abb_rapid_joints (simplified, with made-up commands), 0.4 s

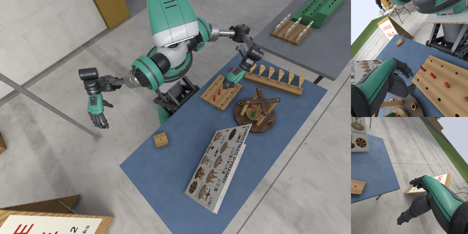R joints -52 30 130 137 -86 110 -155, 111 -508 1075, 0 0 -100, 67 -74 0, 96, tips 15 -12 123, 21 106 124, 4 106 125, -13 107 122, -28 104 102. L joints 71 56 -49 116 111 -88 -51, 400 132 929, 0 1 -100, 32 95 1, 22, tips 15 -29 124, 24 -66 125, 7 -67 125, -10 -40 65, -22 -39 59. Torso joints 179. Base. Camera 686 -471 1744, -41 24 -88, 70 70 -13
T_ROB_R: MoveAbsJ [-52.2,30.2,130.4,136.5,-86.4,110.0,-155.4], v10, fine, tool0;
T_ROB_R: g_MoveTo 96.0;
T_ROB_R: Set_thumb [15.0,-12.1,123.1];
T_ROB_R: Set_index [21.1,105.7,124.2];
T_ROB_R: Set_middle [4.0,106.3,125.3];
T_ROB_R: Set_ring [-12.5,106.7,121.6];
T_ROB_R: Set_little [-28.1,104.4,102.2];
T_ROB_L: MoveAbsJ [71.5,56.3,-49.0,116.2,110.9,-88.0,-51.3], v10, fine, tool0;
T_ROB_L: g_MoveTo 21.9;
T_ROB_L: Set_thumb [15.3,-29.3,123.7];
T_ROB_L: Set_index [23.5,-65.9,124.9];
T_ROB_L: Set_middle [6.5,-66.6,124.6];
T_ROB_L: Set_ring [-9.9,-40.3,65.2];
T_ROB_L: Set_little [-21.6,-39.2,58.6];
Set_torso [178.8];
Set_base [0.0,0.0,0.0];

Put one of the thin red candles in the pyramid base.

T_ROB_R: MoveAbsJ [-52.3,30.2,130.3,136.6,-86.5,110.0,-155.4], v10, fine, tool0;
T_ROB_R: Set_thumb [14.9,-12.0,123.1];
T_ROB_R: Set_index [21.1,105.6,124.3];
T_ROB_R: Set_ring [-12.6,106.7,121.6];
T_ROB_L: MoveAbsJ [61.9,62.6,-50.1,126.8,108.7,-82.6,-56.6], v200, fine, tool0;
T_ROB_L: g_MoveTo 27.7;
T_ROB_L: Set_thumb [15.4,-25.8,124.6];
T_ROB_L: Set_index [23.5,-68.2,125.6];
T_ROB_L: Set_middle [6.5,-68.5,125.8];
T_ROB_L: Set_ring [-9.9,-40.2,65.9];
T_ROB_L: Set_little [-21.5,-39.3,59.5];
Set_base [0.0,0.1,0.0];
